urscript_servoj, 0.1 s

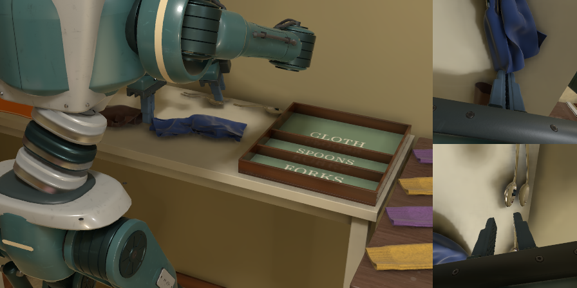R joints 69 22 -87 85 46 -77 -32, 561 -79 57, 42 -6 -91, 90 19 40, 28. L joints 70 23 -95 99 71 -81 -15, 400 45 28, -1 0 -100, -100 6 1, 2. Torso joints 376. Base. Camera -886 -650 719, 82 33 -46, 38 -93 1
servoj([1.1979, 0.3776, -1.5115, 1.4847, 0.8036, -1.3456, -0.5575]) # right
rq_move(190) # right
servoj([1.2302, 0.3966, -1.6587, 1.7252, 1.2358, -1.4138, -0.2623]) # left
rq_move(250) # left
set_torso([0.376])
set_base([0.000, 0.000, 0.0000])

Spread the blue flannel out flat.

servoj([1.1968, 0.3796, -1.5087, 1.4893, 0.8060, -1.3512, -0.5496]) # right
servoj([1.2303, 0.3966, -1.6588, 1.7254, 1.2359, -1.4137, -0.2632]) # left
rq_move(255) # left
set_base([0.000, 0.000, 0.0003])
